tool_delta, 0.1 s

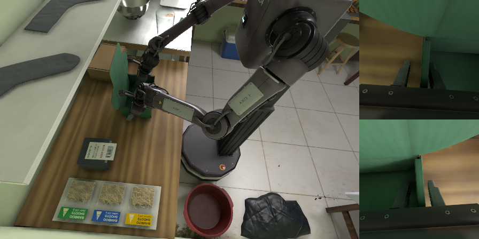R -175 801 743, -45 89 8, 1 -8 100, 34. L -179 800 510, -45 89 -6, 2 7 100, 34. Base. Camera 824, 8 85 53, 100 -10 0

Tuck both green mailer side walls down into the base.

R496502511499502500500 L495500506502503500500 B500500500
